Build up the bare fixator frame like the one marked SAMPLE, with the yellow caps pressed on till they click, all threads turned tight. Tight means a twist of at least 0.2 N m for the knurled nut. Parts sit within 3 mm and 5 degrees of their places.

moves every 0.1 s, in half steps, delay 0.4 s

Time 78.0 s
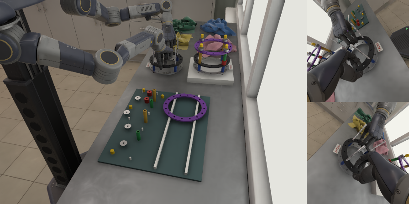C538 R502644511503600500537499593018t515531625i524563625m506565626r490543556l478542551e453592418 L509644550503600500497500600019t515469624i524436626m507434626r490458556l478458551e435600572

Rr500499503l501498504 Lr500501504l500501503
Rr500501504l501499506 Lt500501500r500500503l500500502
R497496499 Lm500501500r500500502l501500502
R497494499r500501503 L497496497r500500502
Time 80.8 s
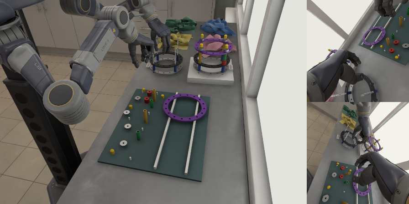C538 R479606449502600500559499581033t514523625i524571625m506571626r490540566l479539559e437586361 L500619500501600501422501563032t515476624i524430626m507430625r490460566l479461559e435600572

R463496398500510500500 L483514418498464501500
R462496399499510503500 L485514417500464500500
R462496401499510503500 L485514419500464500500
R464496400499510503500e412514492 L484514422498466501500e554502392
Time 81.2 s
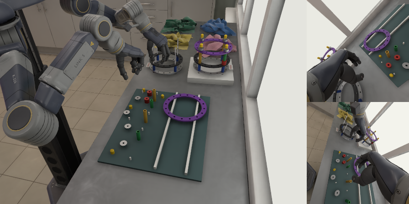C538 R471605426501600500566499575033t514523625i524571625m506571626r490540566l479539559e418590347 L497622482501600501408500540032t515476624i524430626m507430625r490460566l479461559e450602562

R462498401498508501500e416512497 L485520435498470501500e535502409
R462498401500506500500e424510504 L489528455500476500500
R463498403e431510507 L494530475500482500500
R463498403498502501500e440506508 L495528489498486501500
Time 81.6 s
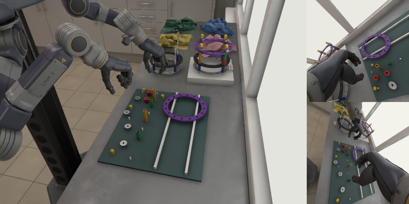C538 R463605404501600500572499570033t514523625i524571625m506571626r490540566l479539559e396596342 L493626464500600500401500514032t515476624i524430626m507430625r490460566l479461559e466604541

R465498406e453500507 L497522499498492501500
R466498410e463498505
R468498418e471494504
R473498431e478492500
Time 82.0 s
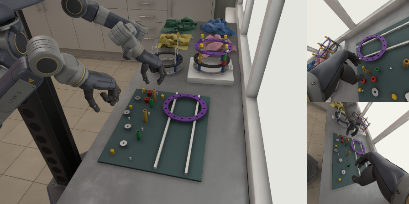C538 R455604381501600501575499566033t514523625i524571625m506571626r490540566l479539559e378599343 L491631453500600500400500494032t515476624i524430626m507430625r490460566l479461559e471606525

R480498448
R484500463
R491498478
R495498493
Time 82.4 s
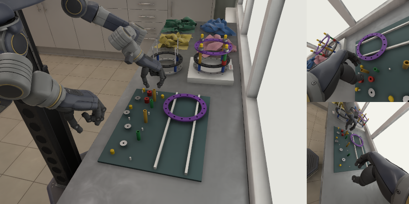C538 R447604361501600500575499566033t514523625i524571625m506571626r490540566l479539559e369599345 L491634453500600500400500491032t515476624i524430626m507430625r490460566l479461559e470607525

hold
hold
hold
hold
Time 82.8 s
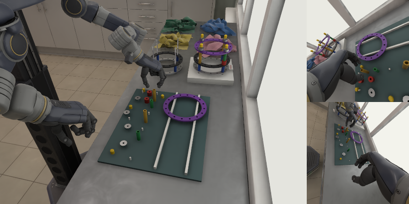C538 R444604351500600500575500566033t514523625i524571625m506571626r490540566l479539559e366598345 L491634452500600500400500491032t515476624i524430626m507430625r490460566l479461559e470607525

R500498504 L499500503
R500498506 L500500504
hold
hold
hold
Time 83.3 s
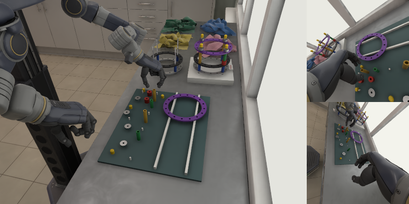C538 R444604351500600500575500566033t514523625i524571625m506571626r490540566l479539559e366598345 L491634452500600500400500491032t515476624i524430626m507430625r490460566l479461559e470607525

L500516504
L500534506
L500542506
L500544504
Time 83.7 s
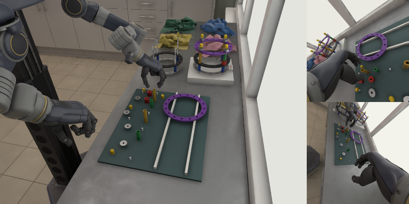C538 R444604352500600500575500566033t514523625i524571625m506571626r490540566l479539559e366598345 L491634453500600500400500491032t515476624i524430626m507430625r490460566l479461559e470607525

L500536504
L497524503
L496514502
L499504503
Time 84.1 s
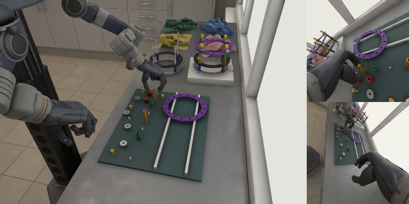C538 R444604352500600500575500566033t514523625i524571625m506571626r490540566l479539559e366598345 L492642453500600500400500491032t515476624i524430626m507430625r490460566l479461559e467610527

Le506492500
hold
hold
Lt500496500i500505500m500504500
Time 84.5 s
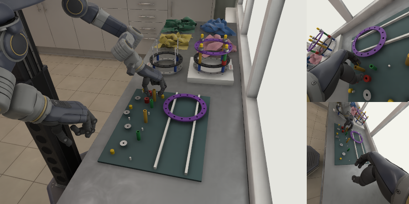C538 R444604352500600500575500566033t514523625i524571625m506571626r490540566l479539559e366598345 L492647453500600500400500491032t515476624i524430626m507430625r490460566l479461559e465613528

hold
Lt500496500i500506500m500504500
Lt500496500i500506500m500504500
Lt500496500i500506500m500504500
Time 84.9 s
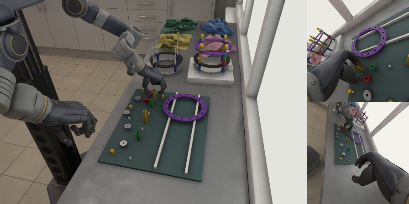C538 R444604352500600500575500566033t514523625i524571625m506571626r490540566l479539559e366598345 L492647454500600500400500491032t515476624i524430626m507430625r490460566l479461559e466612528

Lt500496500i500506500m500504500
Lt500496500i500506500m500505500
Lt500496500i500506500m500505500
Lt500496500i500506499m500505500
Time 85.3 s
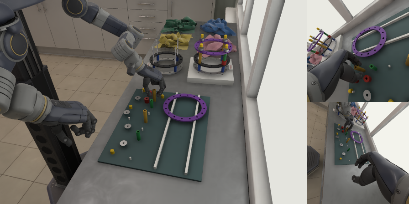C538 R444604352500600500575500566033t514523625i524571625m506571626r490540566l479539559e366598345 L492647453500600500400500491020t515471624i524438626m507436625r490460566l479461559e466612528

Lt500496500i500506499m500505500
Lt500501500i500501499m500505500
Lt500499500i499501500m499500500
Lt501493498i499503499m499501499
